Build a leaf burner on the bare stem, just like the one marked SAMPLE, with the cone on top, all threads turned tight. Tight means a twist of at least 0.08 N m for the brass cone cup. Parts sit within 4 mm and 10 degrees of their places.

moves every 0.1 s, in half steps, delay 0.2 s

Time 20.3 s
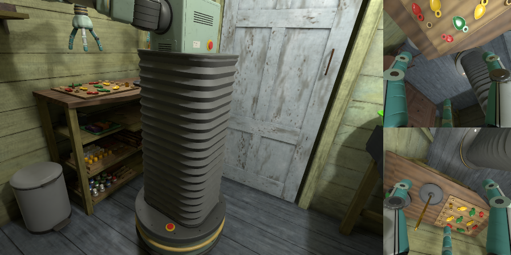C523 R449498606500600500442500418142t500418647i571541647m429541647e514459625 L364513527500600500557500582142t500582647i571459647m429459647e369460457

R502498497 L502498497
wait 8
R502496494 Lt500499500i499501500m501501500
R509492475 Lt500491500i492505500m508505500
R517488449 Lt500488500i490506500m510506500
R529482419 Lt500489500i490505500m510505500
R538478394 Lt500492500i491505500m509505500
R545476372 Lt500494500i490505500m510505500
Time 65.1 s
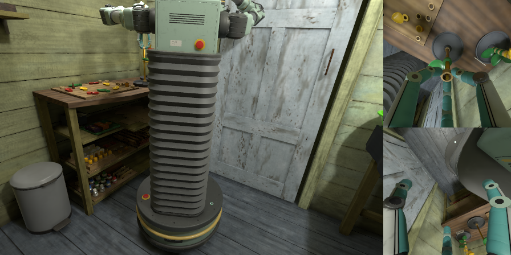C523 R534487557500600500400500508142t500418647i571541647m429541647e593454584 L414511638500600499449501586021t500518646i516490646m484491647e378469580

L501546498
L502538497i490503496m512507494
L502526497
L502516497
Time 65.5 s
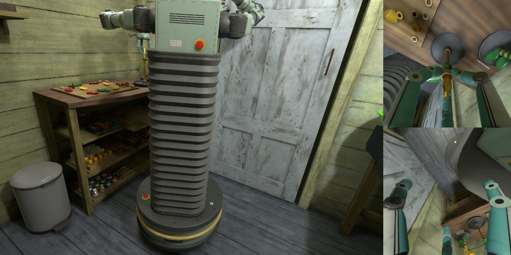C523 R534487557500600500400500508142t500418647i571541647m429541647e593454584 L414520638500600499449501586021t500517646i516492646m483491647e377475580

L502512497
L502510497
L502510497
L501508498t500493497m514506493
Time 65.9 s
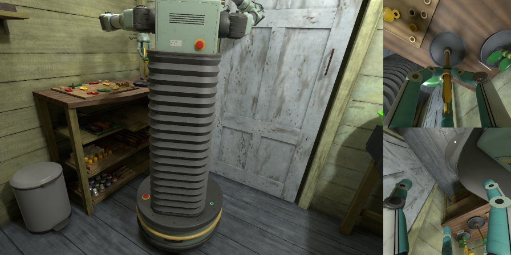C523 R534487557500600500400500508142t500418647i571541647m429541647e593454584 L415525638500600499449501586021t500517646i516491646m482491647e377478580

L502508497
L502508497
L502506497
Li489502495m514505493
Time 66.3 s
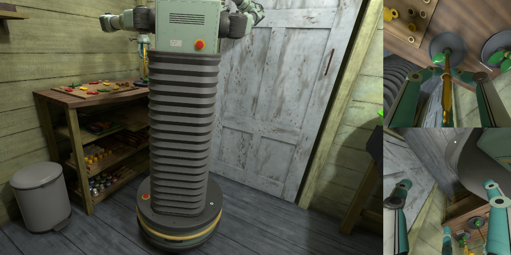C523 R534487557500600500400500508142t500418647i571541647m429541647e593454584 L415527638501600499449501586021t500517646i516492646m482492647e377479580

hold
hold
hold
hold
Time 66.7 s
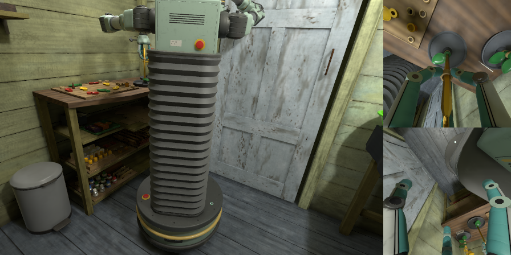C523 R534487557500600500400500508142t500418647i571541647m429541647e593454584 L415528638500600499449501586020t500517646i516491646m482491647e377480580

L501496496
hold
L502496494t499494498m516505493
hold
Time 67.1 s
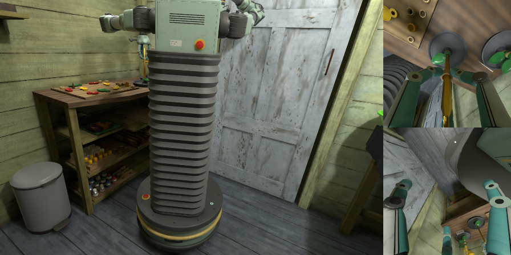C523 R534487558500600500400500508142t500418647i571541647m429541647e593454584 L414528638500600499449501586020t500517646i516491646m482491647e377480580

hold
Lt499496498i493501497m512503495
Lt500499499i497500499m504501498
Lt500501500i501500500m499500500
Lt500502500i502499500m498499500
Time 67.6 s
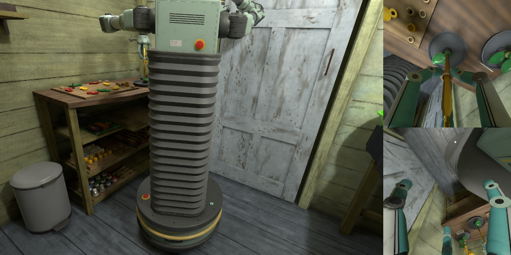C523 R534487558500600500400500508142t500418647i571541647m429541647e593454584 L414528638500600499449501586021t500517646i516491646m482491647e376480579

L502496497t500503500i503498500m498498500
Lt500504500i504497500m497497500
Lt500511500i509494501m492494500
Lm494495500
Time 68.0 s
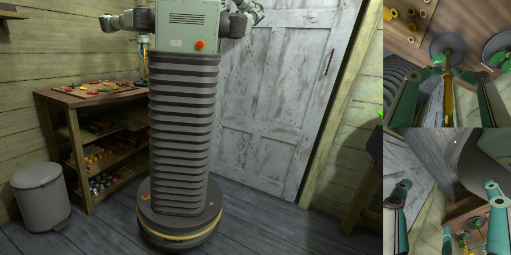C523 R534487557500600500400500508142t500418647i571541647m429541647e593454584 L414528638501600499449501586026t500520647i518491646m479491647e376480579

hold
hold
L502492497
L502470497
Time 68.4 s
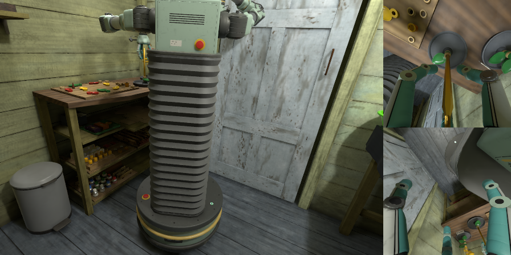C523 R534487557500600500400500508142t500418647i571541647m429541647e593454584 L414528638500600499449501586045t500530647i526485647m473485647e376479579

L502442497
L501416498
L502402497
L500396493
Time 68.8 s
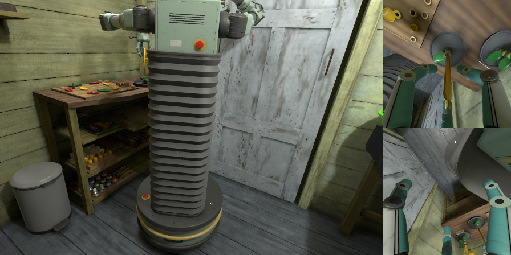C523 R534487557500600500400500508142t500418647i571541647m429541647e593454584 L414523638501600499449501586046t500531647i526485647m473485647e377477580

L496398481
L480416454500498500500
L465438422500492500500
L450470391500474500500
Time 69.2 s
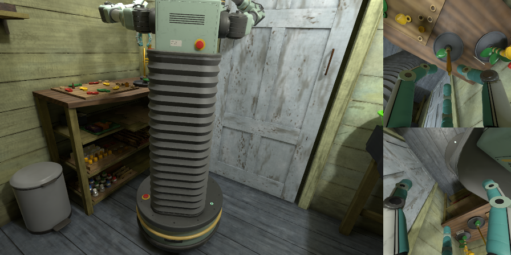C523 R534487557500600500400500508142t500418647i571541647m429541647e593454584 L414505637501600499449501586046t500531647i526485647m473485647e378466579

L443496375500456500500
L442524376499438502500
L447544387499428502500
L454564398498422499500
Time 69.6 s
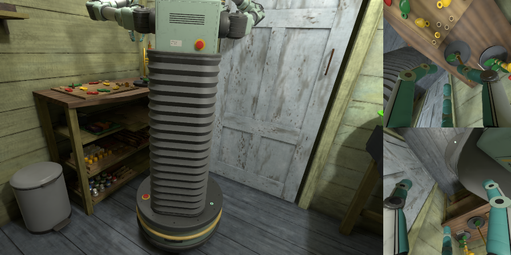C523 R534487557500600500400500508142t500418647i571541647m429541647e593454584 L404499617501600500434500575046t500531647i526485647m473485647e367464566

L459574406498422499500
L460582412498422499500
L462586415499422502500
L464590419500422500500
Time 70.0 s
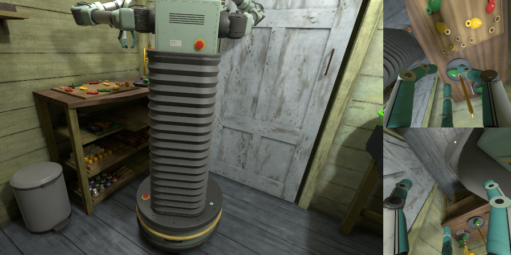C523 R534487557500600500400500508142t500418647i571541647m429541647e593454584 L396509600501600500409501541046t500531647i526485647m473485647e356473547

L465592422500422500500
L465592422500422500500
L465592422500422500500e495498406
L465594422500422500500e499500411
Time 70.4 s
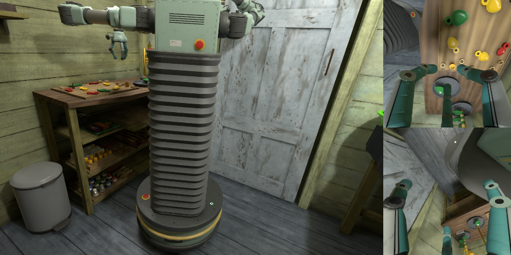C523 R534487557500600500400500508142t500418647i571541647m429541647e593454584 L388529584500600500401500486046t500531647i526485647m473485647e351476526

L465596422500424500500e501504417
L465594422500436500500
L467590426500450500500
L472578434500468500500
